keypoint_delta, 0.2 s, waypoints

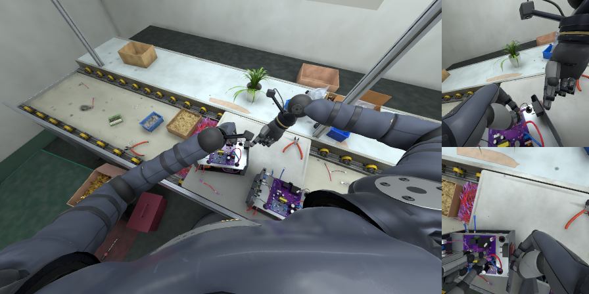R 134 526 321, -70 52 -48, 27 82 50, 0, tips 15 40 124, 17 52 126, 7 44 68, -9 41 60, -21 40 55. L 59 519 334, 33 94 3, -9 6 -99, 0, tips 15 -40 125, 16 -55 126, 6 -45 62, -10 -42 56, -22 -42 51. Base. Head -13 60. Camera 730, 0 86 51, 100 0 0

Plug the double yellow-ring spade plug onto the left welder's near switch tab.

R500500500t501504499i500496499m500500500r500500500l500499500 L521504495462509511463507511t501486495i502514495m500500500r500500500l501500500 B500500500
